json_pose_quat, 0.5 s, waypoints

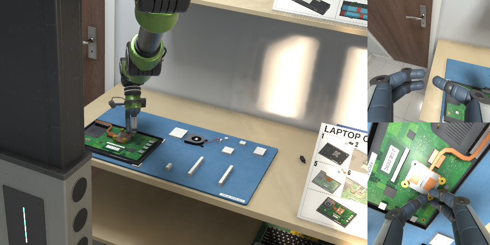R 495 70 898, 4 3 -100, 79 61 5, 2, tips 0 -11 145, 12 9 146, -12 8 146. L 461 371 1147, 71 15 -68, 18 -98 -2, 12, tips 0 15 129, 12 -14 130, -12 -14 131. Base. Camera -996 -737 1854, 82 33 -47, 41 -91 7
{"right": {"position": [0.495, 0.070, 0.898], "rotation": [0.014, 0.442, 0.896, 0.022], "gripper": 0.002, "thumb": [0.000, -0.011, 0.145], "index": [0.012, 0.009, 0.146], "middle": [-0.012, 0.008, 0.146]}, "left": {"position": [0.461, 0.371, 1.147], "rotation": [0.046, -0.914, -0.079, -0.394], "gripper": 0.012, "thumb": [0.000, 0.015, 0.129], "index": [0.012, -0.014, 0.130], "middle": [-0.012, -0.014, 0.131]}, "base": [0.000, 0.000, 0.000]}

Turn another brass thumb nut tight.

{"right": {"position": [0.496, 0.074, 0.899], "rotation": [0.023, 0.886, 0.464, 0.009], "gripper": 0.000, "thumb": [0.000, -0.004, 0.142], "index": [0.012, 0.005, 0.144], "middle": [-0.012, 0.006, 0.145]}, "left": {"middle": [-0.012, -0.014, 0.130]}}
